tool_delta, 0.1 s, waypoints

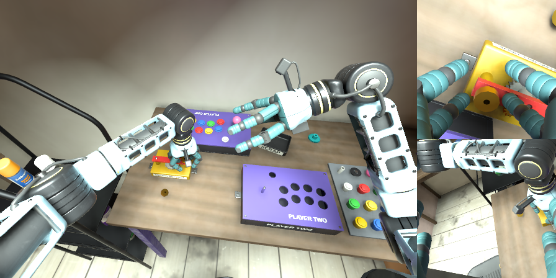R 66 301 283, -89 45 -4, 19 44 88, 112, tips 19 -66 131, 19 66 131, -19 66 131, -19 -66 131. L -81 599 384, 0 100 0, -96 0 -28, 32, tips 19 25 131, 19 -24 131, -19 -25 131, -19 24 131. Base. Head -7 50. Camera 681, 0 77 64, 100 0 0

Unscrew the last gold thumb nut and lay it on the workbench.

R500500500500500500500 L489517500500500630501i500500500m500501499r500499499 B499500500 E502500
